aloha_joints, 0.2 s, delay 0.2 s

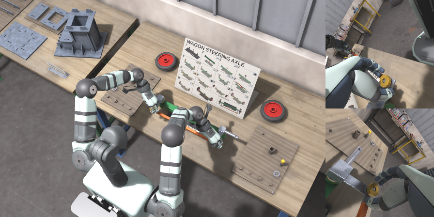R joints 139 -16 18 94 53 -52 88, 483 -186 118, 4 0 -100, -23 -97 -1, 40, tips 12 13 104, 20 66 106, 5 66 106, -8 34 55. L joints 136 23 11 90 -18 -60 -100, 486 178 120, 2 1 -100, 34 94 2, 40, tips 13 -13 105, 20 -65 106, 5 -66 106, -8 -34 55. Torso joints 705. Base. Camera -189 -553 1743, 37 36 -86, 55 -83 -11
[2.373, 0.394, 0.191, 1.570, -0.313, -1.054, -1.752, 0.50, 0.013, -0.013, 0.105, 0.020, -0.065, 0.106, 0.005, -0.066, 0.106, -0.008, -0.034, 0.055, 2.428, -0.285, 0.317, 1.637, 0.926, -0.911, 1.530, 0.50, 0.012, 0.013, 0.104, 0.020, 0.066, 0.106, 0.005, 0.066, 0.106, -0.008, 0.034, 0.055, 0.705, 0.000, 0.000, 0.000]

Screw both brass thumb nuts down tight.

[2.567, 0.519, 0.172, 1.917, -0.110, -0.469, -1.305, 0.50, 0.012, -0.013, 0.105, 0.020, -0.065, 0.105, 0.005, -0.066, 0.106, -0.008, -0.034, 0.055, 2.625, -0.173, 0.389, 2.048, 0.720, -0.269, 1.088, 0.50, 0.012, 0.013, 0.104, 0.020, 0.065, 0.106, 0.005, 0.066, 0.106, -0.008, 0.034, 0.054, 0.705, 0.000, 0.000, 0.000]
